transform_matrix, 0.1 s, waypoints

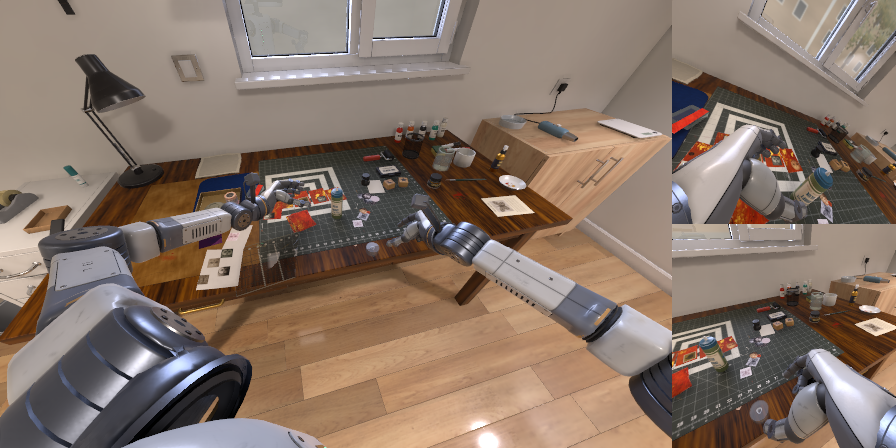R 540 110 114, -1 62 -79, 100 0 -1, 44, tips 15 7 124, 14 87 126, 6 44 74, -10 41 66, -21 39 60. L 534 418 124, 71 -60 -37, -65 -76 -2, 80, tips 15 1 124, 21 -94 126, 4 -94 126, -13 -95 121, -28 -95 107. Camera 109 42 562, 60 36 -71, 52 -86 0
right matrix: 0.001 1.000 -0.008 0.540 0.786 0.004 0.619 0.110 0.619 -0.007 -0.786 0.114; gripper: 0.044; thumb: 0.015 0.007 0.124; index: 0.014 0.087 0.126; middle: 0.006 0.044 0.074; ring: -0.010 0.041 0.066; little: -0.021 0.039 0.060
left matrix: 0.273 -0.649 0.710 0.534 -0.256 -0.761 -0.596 0.418 0.927 -0.019 -0.374 0.124; gripper: 0.080; thumb: 0.015 0.001 0.124; index: 0.021 -0.094 0.126; middle: 0.004 -0.094 0.126; ring: -0.013 -0.095 0.121; little: -0.028 -0.095 0.107

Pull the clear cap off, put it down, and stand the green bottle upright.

done
